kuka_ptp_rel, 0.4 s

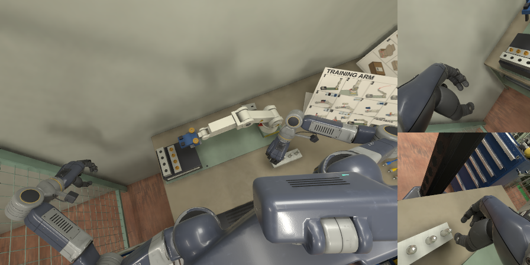R joints 76 69 -111 111 100 -81 -94, 257 -202 104, -1 -1 -100, -63 77 0, 13, tips 15 27 124, 15 67 125, 6 43 74, -10 40 66, -21 39 59. L joints 90 87 -59 65 103 -92 -47, 403 563 363, 0 0 -100, -91 42 0, 34, tips 15 -22 124, 24 -71 125, 6 -71 125, -10 -40 66, -21 -39 60. Torso joints 597. Base. Camera 96 128 1065, 41 -2 -91, -33 -94 -13

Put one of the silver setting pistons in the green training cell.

R: PTP_REL {A1 0.43, A2 -0.15, A3 -1.52, A4 -1.74, A5 -0.83, A6 -1.61, A7 -6.69}
R: GRIP(13.6)
L: GRIP(33.9)
